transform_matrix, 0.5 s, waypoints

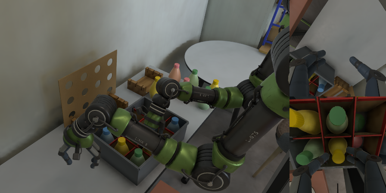R 422 85 124, 0 -2 -100, -15 -99 2, 42, tips 0 -30 145, 12 29 146, -12 29 146. L 559 340 186, 0 0 -100, 87 49 0, 60, tips 0 39 146, 12 -38 147, -12 -38 146. Base. Camera 170 751 898, 32 -72 -62, -88 -47 8
right matrix: 0.989 -0.150 -0.001 0.422 -0.150 -0.989 -0.017 0.085 0.002 0.017 -1.000 0.124; gripper: 0.042; thumb: 0.000 -0.030 0.145; index: 0.012 0.029 0.146; middle: -0.012 0.029 0.146
left matrix: -0.486 0.874 -0.001 0.559 0.874 0.486 -0.002 0.340 -0.001 -0.002 -1.000 0.186; gripper: 0.060; thumb: 0.000 0.039 0.146; index: 0.012 -0.038 0.147; middle: -0.012 -0.038 0.146
base: 0.000 0.000 0.000

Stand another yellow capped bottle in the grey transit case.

right matrix: 0.978 -0.207 -0.002 0.446 -0.207 -0.978 -0.017 0.028 0.001 0.017 -1.000 0.166; gripper: 0.043; thumb: 0.000 -0.031 0.146; index: 0.012 0.030 0.146; middle: -0.012 0.029 0.147
left matrix: -0.486 0.874 -0.001 0.559 0.874 0.486 -0.002 0.340 -0.001 -0.002 -1.000 0.185; middle: -0.012 -0.038 0.147
